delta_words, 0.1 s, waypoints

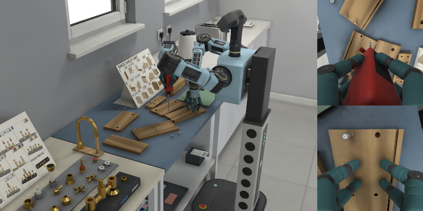R 210 1019 2092, 0 100 0, 61 0 -79, 30, tips 19 -23 131, 19 23 131, -19 23 131, -19 -23 131. L 58 821 2010, 0 100 3, -89 -1 45, 15, tips 22 15 129, 19 -16 130, -19 -16 129, -19 19 130. Base. Camera 1869, 0 43 90, 100 0 0

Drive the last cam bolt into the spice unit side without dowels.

R down 3 tipaway 0 open 2t500500500i500501501m500500501r500500500 L down 14 tipaway 0 close 15t498475486i499538476m499537475r499460475 B500500499
